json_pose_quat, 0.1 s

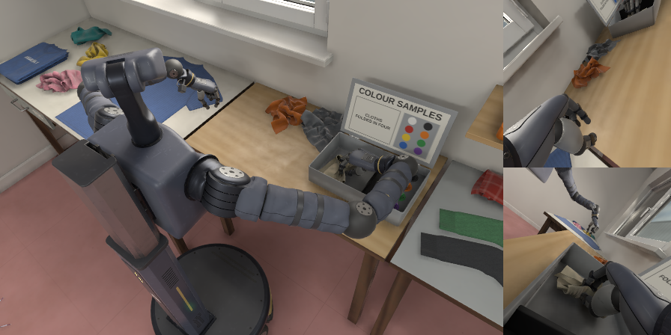R 523 -332 29, 1 44 -90, 4 90 44, 0, tips 16 44 122, 24 57 125, 5 55 124, -10 43 56, -22 42 51. L 499 272 102, 1 -1 -100, -76 65 -2, 9, tips 15 -30 124, 15 -64 125, 6 -44 74, -10 -40 66, -21 -39 59. Base. Camera -259 -649 1006, 47 47 -75, 61 -79 -11
{"right": {"position": [0.523, -0.332, 0.029], "rotation": [0.002, 0.022, 0.974, 0.227], "gripper": 0.000, "thumb": [0.016, 0.044, 0.122], "index": [0.024, 0.057, 0.125], "middle": [0.005, 0.055, 0.124], "ring": [-0.010, 0.043, 0.056], "little": [-0.022, 0.042, 0.051]}, "left": {"position": [0.499, 0.272, 0.102], "rotation": [0.002, -0.421, 0.907, -0.008], "gripper": 0.009, "thumb": [0.015, -0.030, 0.124], "index": [0.015, -0.064, 0.125], "middle": [0.006, -0.044, 0.074], "ring": [-0.010, -0.040, 0.066], "little": [-0.021, -0.039, 0.059]}, "base": [0.000, 0.000, 0.000]}

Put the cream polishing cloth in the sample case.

{"right": {"position": [0.523, -0.339, 0.030], "rotation": [0.005, 0.022, 0.976, 0.217], "thumb": [0.018, 0.063, 0.113], "index": [0.021, 0.044, 0.120], "middle": [0.005, 0.045, 0.119], "ring": [-0.011, 0.042, 0.056], "little": [-0.021, 0.041, 0.051]}, "base": [0.000, 0.000, -0.001]}
